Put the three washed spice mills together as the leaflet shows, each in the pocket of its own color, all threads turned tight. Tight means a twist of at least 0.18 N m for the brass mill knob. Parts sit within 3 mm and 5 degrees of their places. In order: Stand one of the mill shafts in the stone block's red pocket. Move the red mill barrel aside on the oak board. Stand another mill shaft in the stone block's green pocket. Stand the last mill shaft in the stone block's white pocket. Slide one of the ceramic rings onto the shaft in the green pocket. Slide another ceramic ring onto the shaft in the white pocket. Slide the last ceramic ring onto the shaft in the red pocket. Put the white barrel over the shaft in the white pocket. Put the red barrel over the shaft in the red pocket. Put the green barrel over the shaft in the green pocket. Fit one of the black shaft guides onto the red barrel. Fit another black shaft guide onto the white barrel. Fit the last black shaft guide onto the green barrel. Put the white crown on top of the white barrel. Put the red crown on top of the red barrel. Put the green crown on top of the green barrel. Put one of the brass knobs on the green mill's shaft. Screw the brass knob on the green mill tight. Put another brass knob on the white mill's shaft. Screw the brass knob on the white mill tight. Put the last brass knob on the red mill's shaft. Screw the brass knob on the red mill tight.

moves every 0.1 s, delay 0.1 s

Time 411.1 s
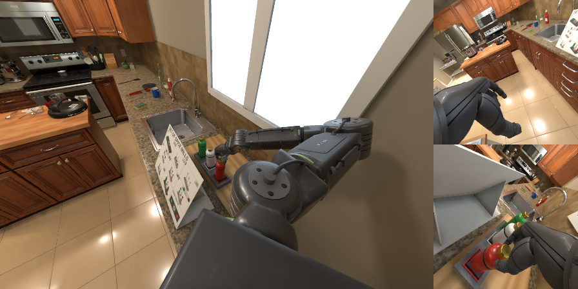C542 R502630365502600498429503570019t512518605i512561606m505538554r491536548l481535544e578554319 L375590187518597518571500430037t512495604i513427606m505463562r491466555l482467550e436564112 E435542

R500499503502460501500i500499500m500500505l500500502
R500499503501454501500m500500504r500499503l500500501
R499499500500447501500i500499500m500500502l501500501
R498498498499438502500i500499500m500500502l501500501
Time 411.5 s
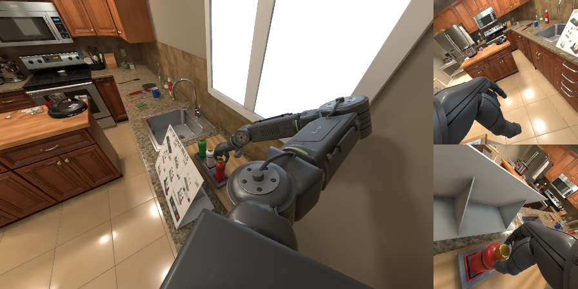C542 R502630366502600500405502531019t512518605i512561605m505537561r491534552l481533547e575547323 L375590187518597518571500430037t512495604i513427606m505463562r491466555l482467550e436564112 E435542

R498498498500437503500r500500502l500500501
R498498499500452502500l500500501
R499498499l500500501
Rl500500501
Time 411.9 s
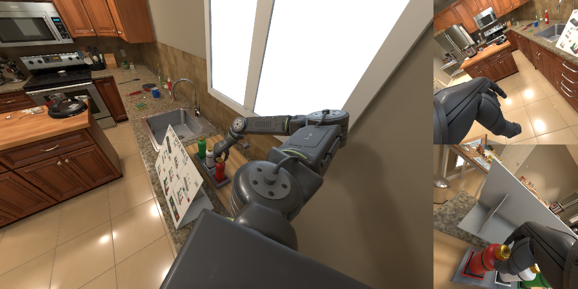C542 R501630366500600500405500468018t512518605i512561605m505536562r491533555l482533548e570557328 L375590187518597518571500430037t512495604i513427606m505463562r491466555l482467550e436564112 E435542

Rl500500501
R501499498500499500500
Rl501500501
hold
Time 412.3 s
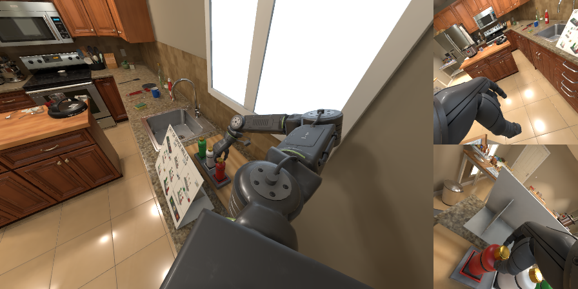C542 R501630366500600500409500459018t512518605i512561605m505536562r491534555l481533549e569557330 L375590187518597518571500430037t512495604i513427606m505463562r491466555l482467550e436564112 E435542

hold
R501500500500501500500t500507499i500495500
R501500500500502500500
R501500499500504500500i500494500
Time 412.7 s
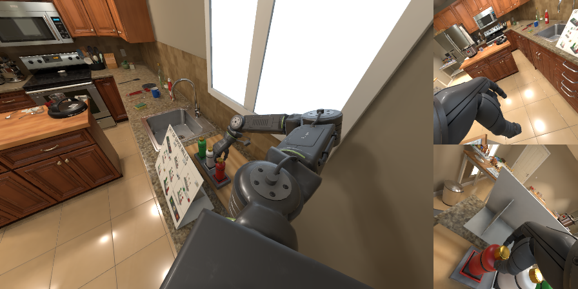C542 R501630366500600500409500459017t512519605i512560605m505536562r491534555l482533550e569557330 L375590187518597518571500430037t512495604i513427606m505463562r491466555l482467550e436564112 E435542

R501499499500507500500t501500500i500498500
R501499499500519500500t501506498i501493498m500500499
R501500499500532500500t501512497i502488497m500500497r500500498l500500498e516494483
R501500499500547500500t501517495i502485495
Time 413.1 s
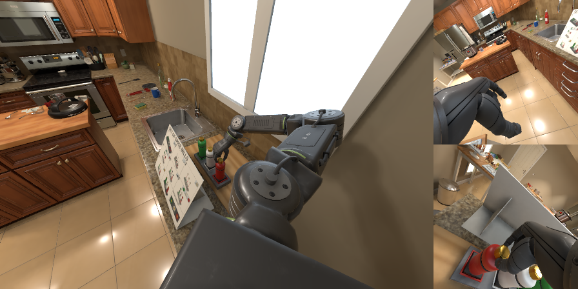C542 R501630366500600500406500466012t513522604i512556606m505536562r491534555l482533550e570557329 L375590187518597518571500430037t512495604i513427606m505463562r491466555l482467550e436564112 E435542

R502499500501556500500t502515496m500500497r500500497
R501499500501554500500t503515495i502485495m500500497l501500498e504459493
R500499499500547501500t504515496r500500498
R499499498500539502500m500500497r500500498l501500498e498477499
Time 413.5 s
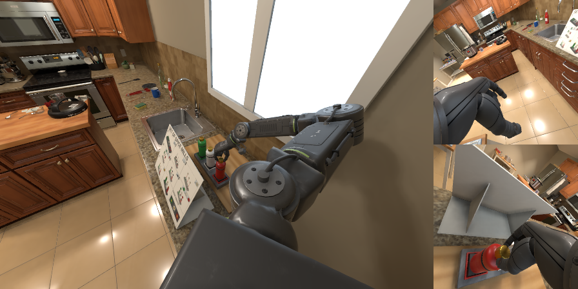C542 R502630366502600500402502520010t511523604i513555605m505537559r492533552l482533547e574549324 L375590187518597518571500430037t512495604i513427606m505463562r491466555l482467550e436564112 E435542

R499499497499538502500r500500498l500500498
R500500498500547501500
R500499500501558501500i502486496m500500498r500500498l500500498
R500499501502566500500e507563489
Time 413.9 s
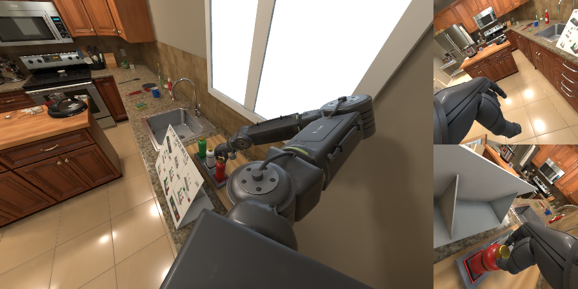C542 R502630365501600498420502560010t512523604i513555605m505537556r492533550l482533545e576547321 L375590187518597518571500430037t512495604i513427606m505463562r491466555l482467550e436564112 E435542

R499498502502562501500
R499498502502544500500m500501498r500501499l500501499
R499499502501524500500
hold
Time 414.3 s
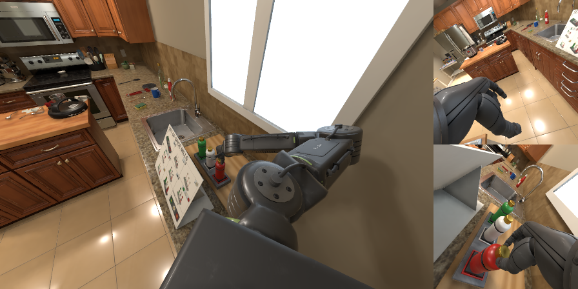C542 R501630365500600499473501596010t512524604i512555605m506537554r492533549l482534544e576563320 L375590187518597518571500430037t512495604i513427606m505463562r491466555l482467550e436564112 E435542

hold
Rr500501499l500501500
hold
hold
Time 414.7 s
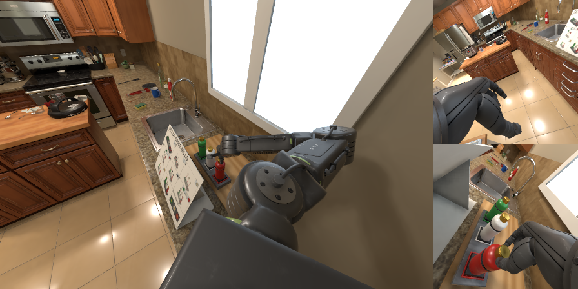C542 R501630366500600500481500598010t512524604i512555605m506538553r492534548l482535543e576564321 L375590187518597518571500430037t512495604i513427606m505463562r491466555l482467550e436564112 E435542

R501499500500499500500t502514496i502487496
R501499499501496500500t501506499i501494499
R501499499501483500500t500499500i500501500
R501499499500469500500t500499500e511484489
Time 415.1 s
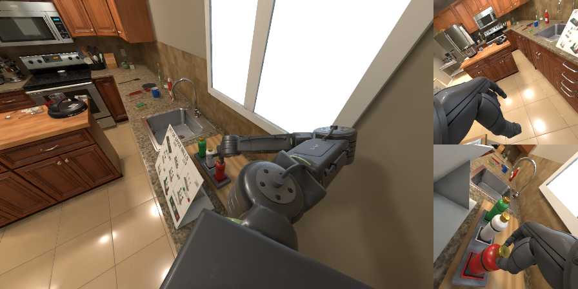C542 R501630366500600500478500598011t512523604i512556605m506538553r492535547l482535543e576564320 L375590187518597518571500430037t512495604i513427606m505463562r491466555l482467550e436564112 E435542

R502500499500452500500t500499500i500502500
R502499499500443500500t500498500i500501500
R501499500500447501500t500497500i500502500
R500498501501456501500e481444521
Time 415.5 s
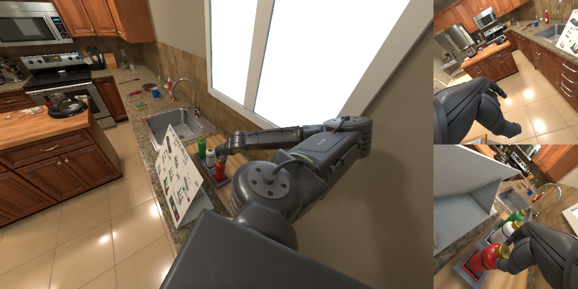C542 R502630365501600499434502575015t512521604i512559606m506538553r492535547l482535543e578556319 L375590187518597518571500430037t512495604i513427606m505463562r491466555l482467550e436564112 E435542

R500498502501465501500e478455521
R500499502501469501500
R501500502501465500500
R501500501501457501500
